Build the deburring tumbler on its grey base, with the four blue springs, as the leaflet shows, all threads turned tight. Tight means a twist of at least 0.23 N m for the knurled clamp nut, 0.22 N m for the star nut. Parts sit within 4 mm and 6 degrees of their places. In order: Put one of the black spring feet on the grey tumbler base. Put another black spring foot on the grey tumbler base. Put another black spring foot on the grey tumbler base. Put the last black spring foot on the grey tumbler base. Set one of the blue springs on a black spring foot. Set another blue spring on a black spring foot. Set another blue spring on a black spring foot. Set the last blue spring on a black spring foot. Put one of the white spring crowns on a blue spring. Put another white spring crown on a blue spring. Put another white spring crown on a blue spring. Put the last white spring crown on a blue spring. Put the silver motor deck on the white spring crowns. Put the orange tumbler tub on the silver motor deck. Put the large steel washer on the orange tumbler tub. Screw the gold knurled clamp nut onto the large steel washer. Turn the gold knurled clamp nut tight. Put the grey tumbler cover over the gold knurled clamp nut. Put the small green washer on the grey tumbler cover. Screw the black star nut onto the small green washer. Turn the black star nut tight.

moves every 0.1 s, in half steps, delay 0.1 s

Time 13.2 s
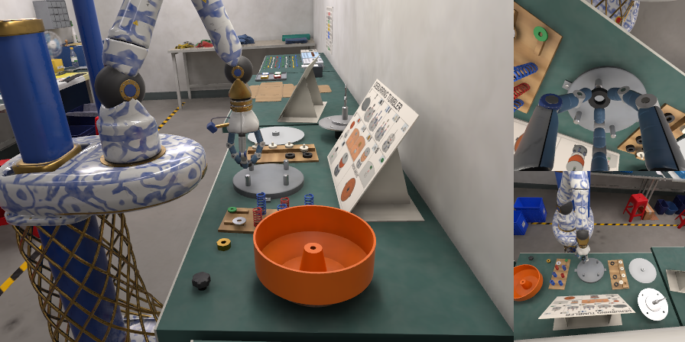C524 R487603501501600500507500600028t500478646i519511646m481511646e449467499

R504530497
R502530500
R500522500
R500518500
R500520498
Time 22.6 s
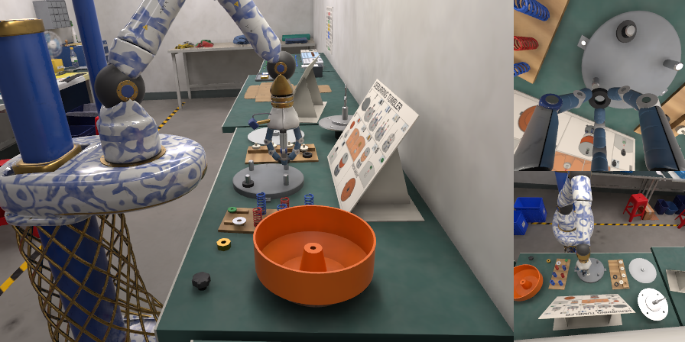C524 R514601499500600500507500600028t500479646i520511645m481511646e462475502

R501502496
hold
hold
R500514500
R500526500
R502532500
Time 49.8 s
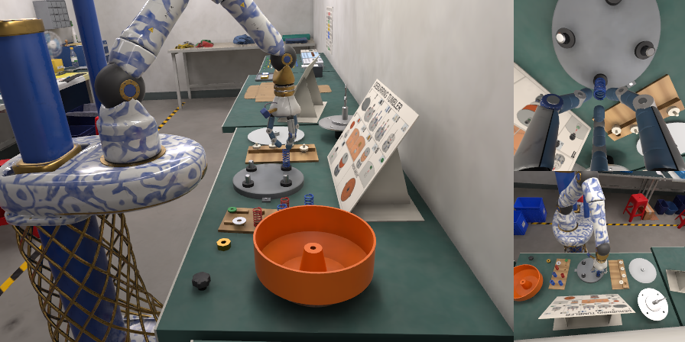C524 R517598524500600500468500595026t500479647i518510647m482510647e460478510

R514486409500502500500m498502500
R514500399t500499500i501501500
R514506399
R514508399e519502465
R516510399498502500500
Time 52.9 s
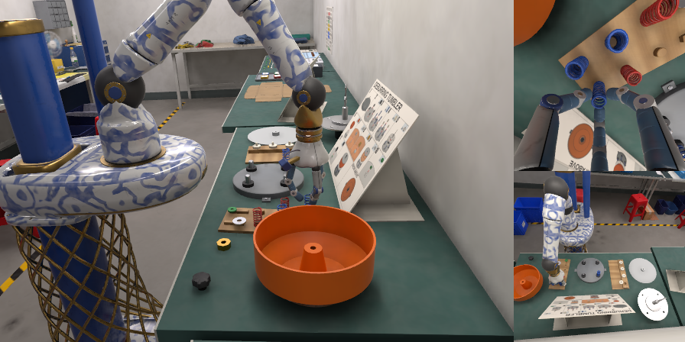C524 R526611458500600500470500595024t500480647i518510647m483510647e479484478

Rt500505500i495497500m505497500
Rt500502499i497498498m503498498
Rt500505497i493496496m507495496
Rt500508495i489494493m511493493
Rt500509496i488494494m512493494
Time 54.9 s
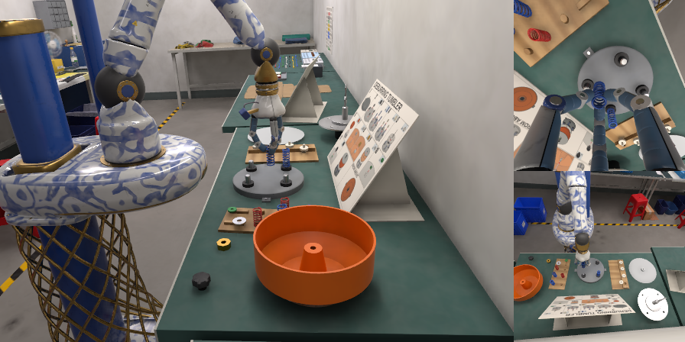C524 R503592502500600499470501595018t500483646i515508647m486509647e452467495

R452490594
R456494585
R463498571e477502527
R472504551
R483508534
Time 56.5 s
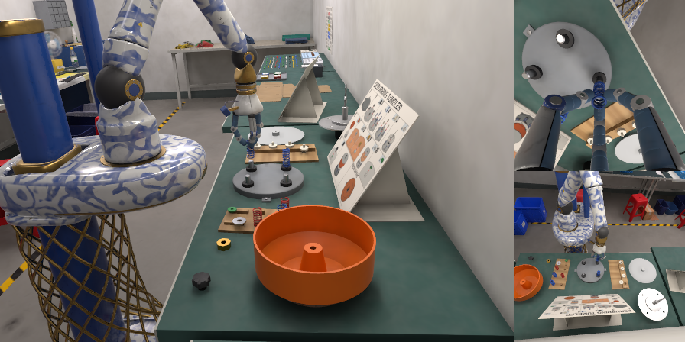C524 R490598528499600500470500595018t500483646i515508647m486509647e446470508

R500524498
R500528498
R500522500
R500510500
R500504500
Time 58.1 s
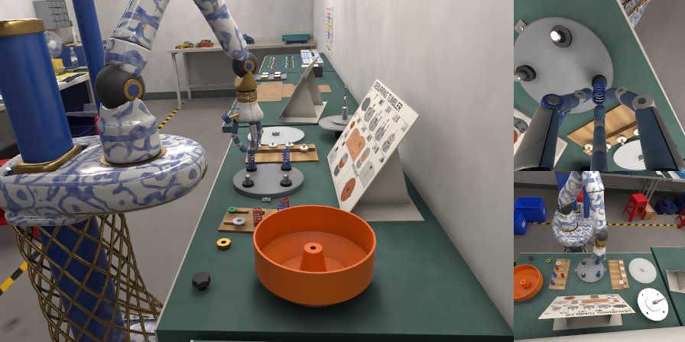C524 R490602528500600500468500595024t500479647i517510647m483510647e449472509

R509450463t500496500
R517468433
R522486408t500499500e503486463
R524498399500502500500
R524504397
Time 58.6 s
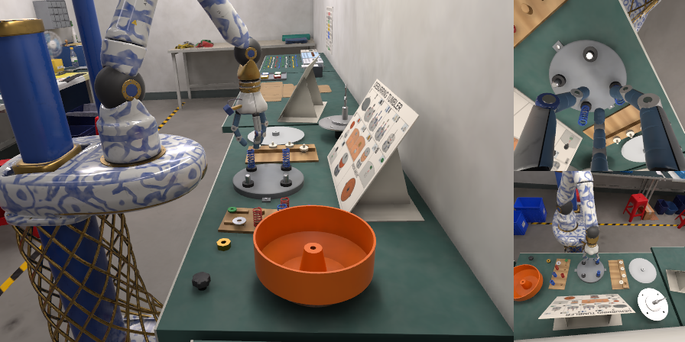C524 R494593511500600500468500595036t500474647i523513647m478513647e445466499

R524506397
R524508397
R524510399498502500500
R524510399
R526512399
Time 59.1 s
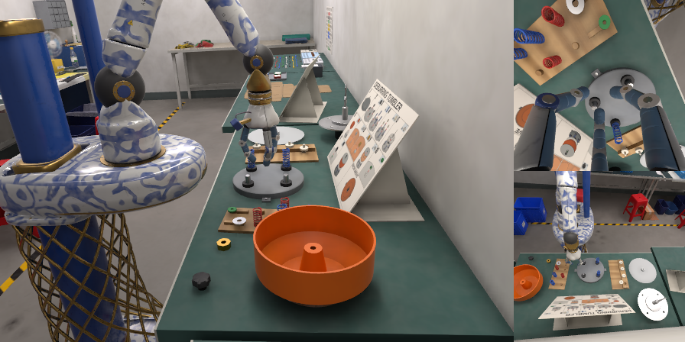C524 R500595483499600501469499595036t500474647i523513647m478513647e452466488

R524514397e537516470
R524516397
R523518403498502498500
R520518416
R515516436
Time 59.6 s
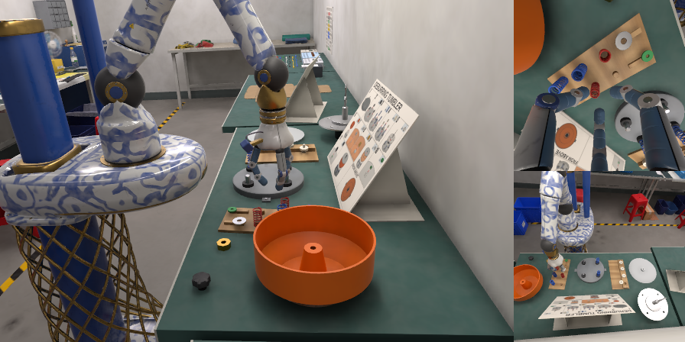C524 R507599455500600500470500595036t500474647i523513647m478513647e462470478

R510516457
R507514474
R503508487
hold
hold
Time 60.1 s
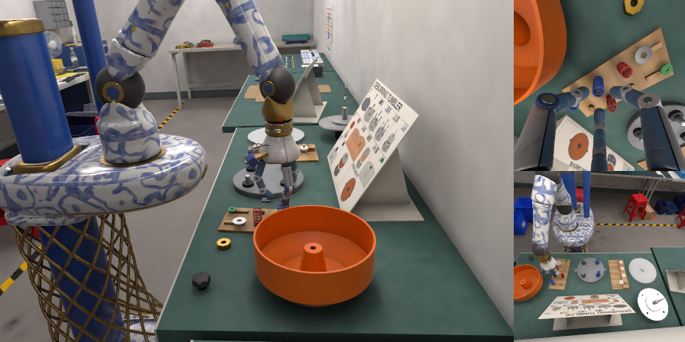C524 R509603447500600500470500595036t500474647i523513647m478513647e468474472

hold
R502516502
R502532500
R502534500
R500526500
R498518500
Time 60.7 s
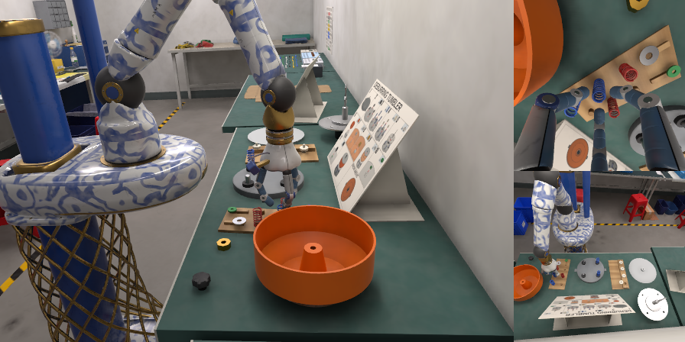C524 R509608447500600500470500595036t500474647i523513647m478513647e471477471

R500510500
hold
hold
hold
Rt500505500i495497500m506497500
hold
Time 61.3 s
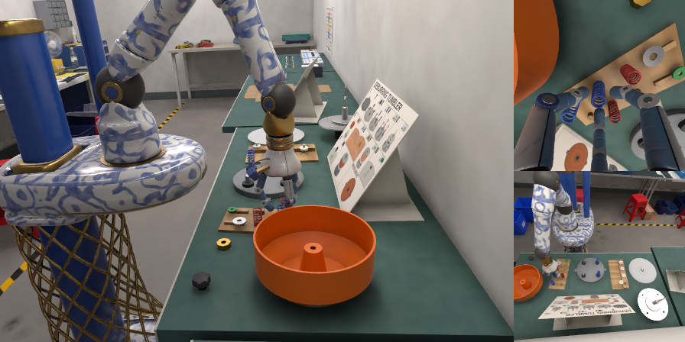C524 R509611447500600500470500596036t500474647i523513647m478513647e473478470

Rt500505500i495497500m506496500
Rt500505500i495497499m506496499
Rt500505500i495497500m506496499
Rt500505500i495497500m506497500
Rt500502499i498499499m503498498
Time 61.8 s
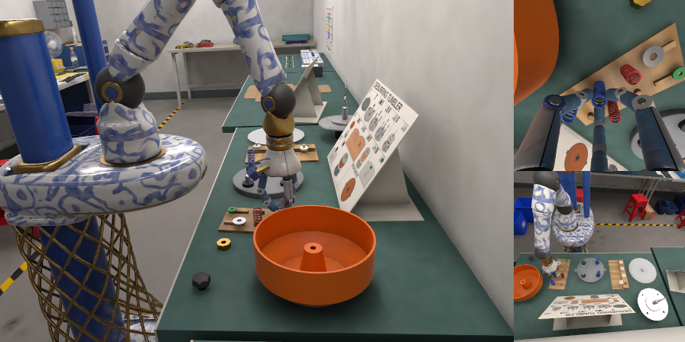C524 R509611447500600500470500596020t500481647i516509647m485509648e473478470

Rt500505497i494496496m507496495
Rt500509496i489494494m511493493
Rt500510496i489494494m512493494
R500496500t500508496i491495495m509494495
R500488500t500506497i493496496m508495496
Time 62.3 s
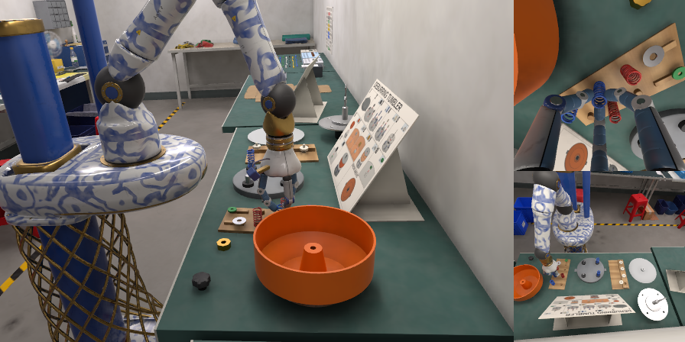C524 R509611447500600500470500596018t500482647i515509646m486509647e473478470

R500476500
R498464500
R495450513m508494496e466472525
R485438536
R478438560
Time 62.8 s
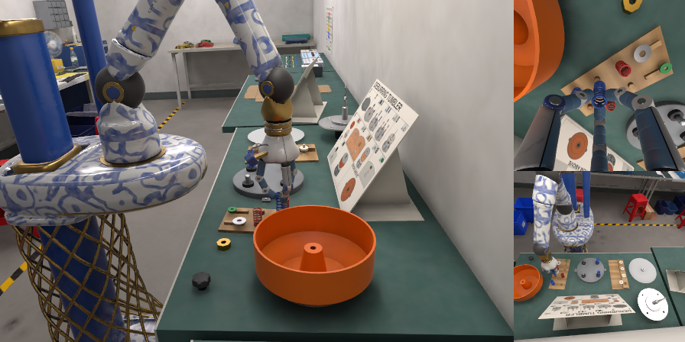C524 R508601449500600500470500596019t500482646i515509646m486508647e467474473

R471452575t500508497i491496496m509494495
R466466584t500509496i490495495m511493494
R463476589
R464482591
R464488591
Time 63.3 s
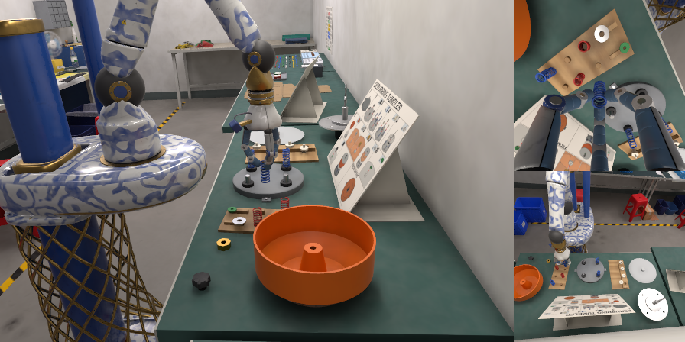C524 R499590471501600499470501596018t500482646i515509646m486508647e451464482

R464494591m511492494
R464498591
R466502584
R471506569502500502500
R481508547
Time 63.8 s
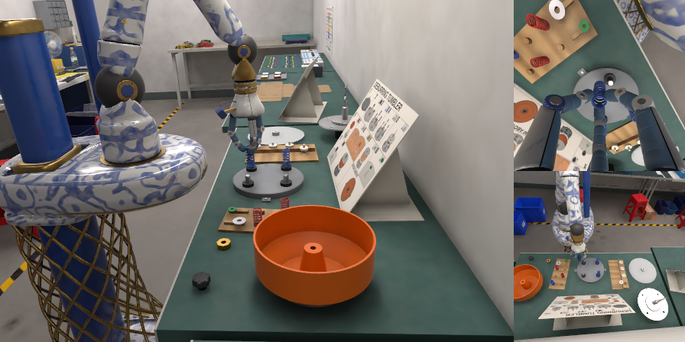C524 R490590495500600499470501596018t500482646i515509646m486508647e441462487

R488512529
R493510516
hold
hold
hold
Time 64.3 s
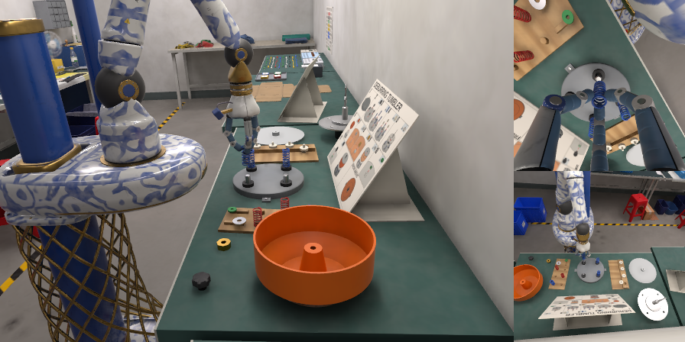C524 R488592501500600500470500596018t500482646i515509646m486508647e442462490

R502514498
R502528498
R504532497e525514521
R501530496
R500524498
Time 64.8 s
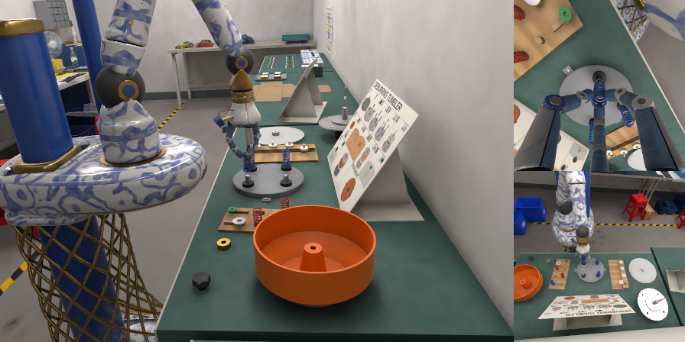C524 R488598500500600500470500596018t500482646i515509646m486508647e446464493

R500520498
R500522500
R500528500
R502522500
R500512500
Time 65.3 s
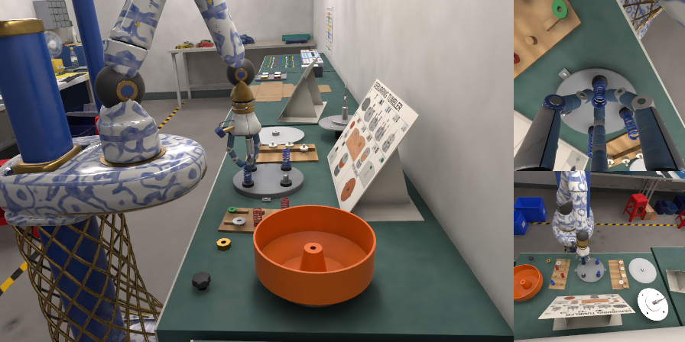C524 R488605500500600500470500596018t500482646i515509646m486508647e452468496

hold
hold
hold
R500500500500498500500t500504498i495497498m506496497
R500500500500494500500t500500499i499500500m501500500
R500496500t500499500i501501500m499500500
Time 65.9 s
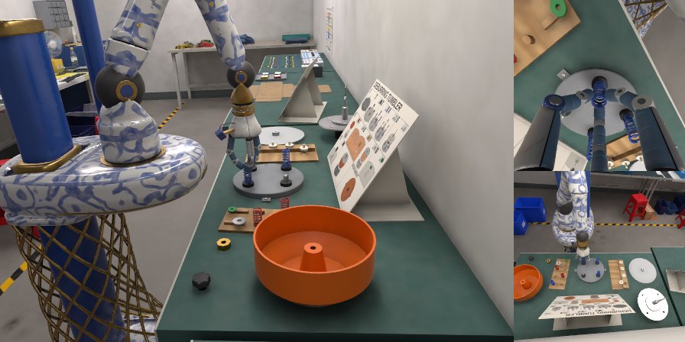C524 R488605500500600500469500595019t500482646i515509646m486508647e454469496

R500490500t500499500i501501500m498501500
R500476500t500498500i502501499
R502462498t500497500i502501500m498501500
R507450486t500494500i506503500m493504500
R517448472i505502501
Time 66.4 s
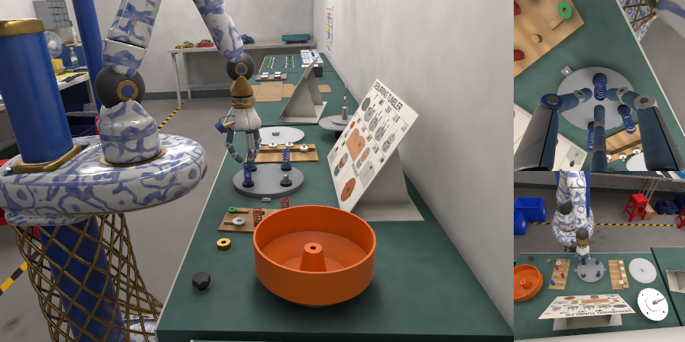C524 R488599500500600500468500595025t500478646i518510646m483510647e449466494

R532466448i504502500
R548488427
R556500417498498500500i501501500
R556506415
R554508415e547520482
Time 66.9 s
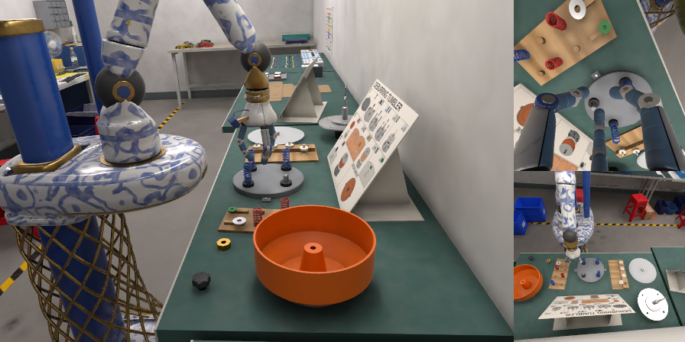C524 R500593482500600500467500594036t500474647i522513646m477513647e450465487

R554512415e549522480
R554514415500498498500e550526473
R552516416
R553518418
R551520420
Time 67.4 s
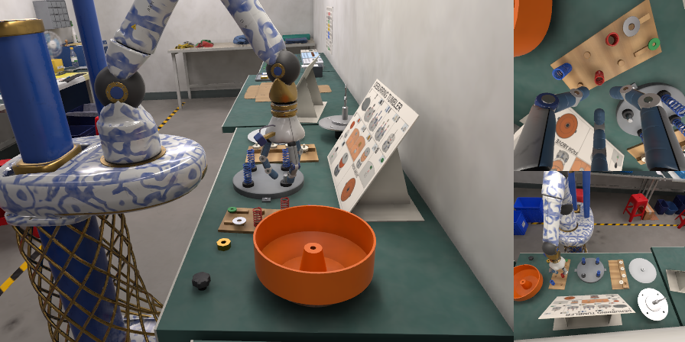C524 R514597459500600500466499594036t500474647i523513646m477513647e463471479

R545520432498498498500
R534518448
R522516467
R512514479
R506508491
